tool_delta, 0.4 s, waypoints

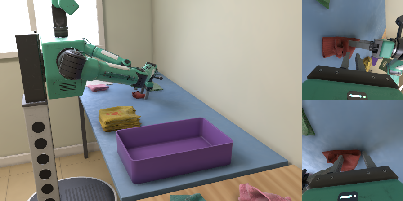R -62 717 2088, -24 96 16, 40 25 -88, 62. L -117 674 2137, 38 60 -71, 28 -80 -53, 20. Base. Camera 740, -1 34 94, 100 2 0

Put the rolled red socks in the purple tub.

R500503497506502500500 L499507445500500500500 B500500500
